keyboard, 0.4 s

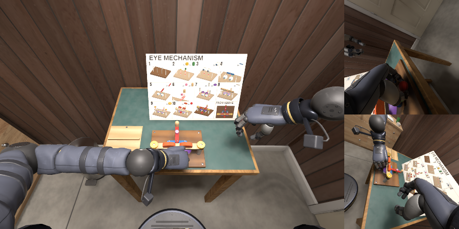R 247 441 261, 0 100 0, -86 0 51, 23, tips 15 28 124, 24 66 125, 6 66 125, -10 40 66, -22 39 60. L 19 585 230, 0 88 47, -100 0 1, 13, tips 16 -28 124, 15 -66 125, 6 -45 63, -10 -43 56, -22 -42 51. Base. Head 0 52. Camera 1474, 0 79 61, 100 0 0

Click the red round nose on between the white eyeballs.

L> z6 thumb -2 12 2 index 0 -12 2
